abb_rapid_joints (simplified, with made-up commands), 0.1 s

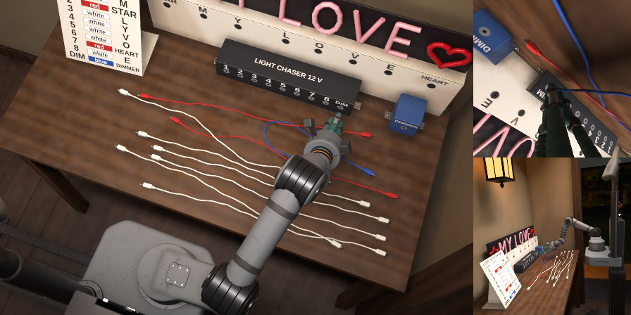R joints 87 -73 57 106 -2 -49 107, 668 -259 55, 85 -4 -53, -53 3 -85, 16. Torso joints 741. Base. Camera -74 -238 1522, 34 14 -93, 35 -94 -1
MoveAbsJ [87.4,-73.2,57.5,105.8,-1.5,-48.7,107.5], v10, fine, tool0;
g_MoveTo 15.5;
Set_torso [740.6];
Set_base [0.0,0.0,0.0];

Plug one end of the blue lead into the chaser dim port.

MoveAbsJ [84.8,-71.5,57.1,104.0,-2.0,-44.7,106.3], v150, fine, tool0;
g_MoveTo 8.3;
Set_base [-0.1,0.1,0.0];
